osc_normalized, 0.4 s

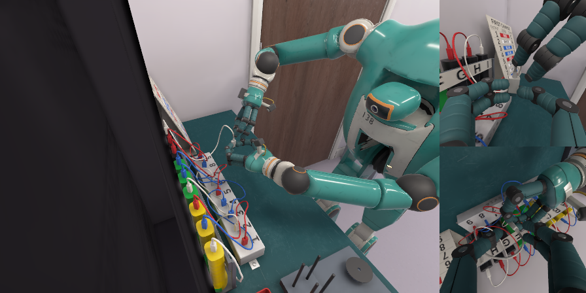R 498 -233 202, 62 28 -73, 19 85 49, 32, tips 0 -25 146, 12 24 147, -12 24 147. L 524 -228 163, 24 -97 -8, -97 -25 3, 10, tips 0 15 129, 12 -13 130, -12 -11 130. Base. Camera 808 253 633, -34 -68 -65, -88 47 -4

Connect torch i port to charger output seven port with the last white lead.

[0.007, 0.001, -0.006, 0.000, 0.000, 0.000, 0.49, 0.000, 0.000, 0.000, 0.000, 0.000, 0.000, 0.000, 0.000, 0.000, 0.000, 0.000, 0.000, 0.000, 0.000, 0.000, 1.00, 0.000, 0.000, 0.000, 0.000, 0.000, 0.000, 0.000, 0.000, 0.000, 0.000, 0.000, 0.000]
